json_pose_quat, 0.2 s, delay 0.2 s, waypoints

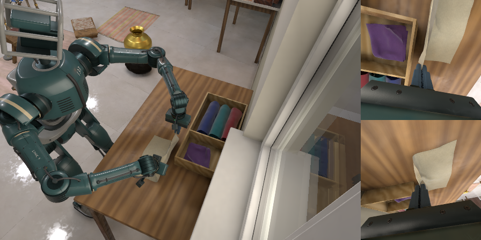R 539 -40 103, -1 53 -85, -100 -2 0, 2. L 541 162 125, 2 0 -100, -100 1 -2, 2. Base. Camera 793 -562 1102, -21 62 -76, 92 38 6
{"right": {"position": [0.539, -0.040, 0.103], "rotation": [0.191, -0.687, 0.673, 0.195], "gripper": 0.002}, "left": {"position": [0.541, 0.162, 0.125], "rotation": [0.008, -0.702, 0.712, -0.006], "gripper": 0.002}, "base": [0.000, 0.000, 0.000]}

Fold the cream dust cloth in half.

{"right": {"position": [0.523, -0.039, 0.096], "rotation": [0.158, -0.745, 0.627, 0.165], "gripper": 0.003}, "left": {"position": [0.519, 0.163, 0.117], "rotation": [0.026, -0.696, 0.717, -0.035], "gripper": 0.003}}
